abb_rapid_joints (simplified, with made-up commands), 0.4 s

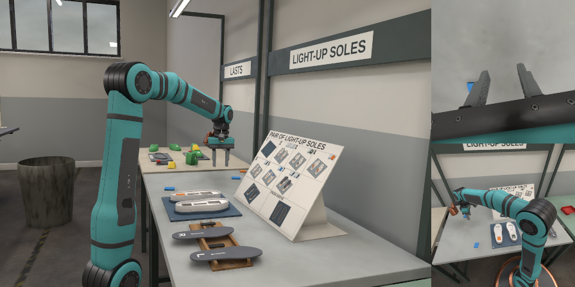R joints -19 3 104 0 73 -45, 645 196 91, 0 0 -100, -90 44 0, 46. Camera -291 -914 398, 62 77 -15, 78 -63 2
MoveAbsJ [-18.6,2.9,103.8,-0.1,73.1,-45.5], v10, fine, tool0;
g_MoveTo 46.4;

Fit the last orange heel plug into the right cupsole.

MoveAbsJ [-19.3,14.3,89.4,-0.1,76.1,-43.7], v300, fine, tool0;
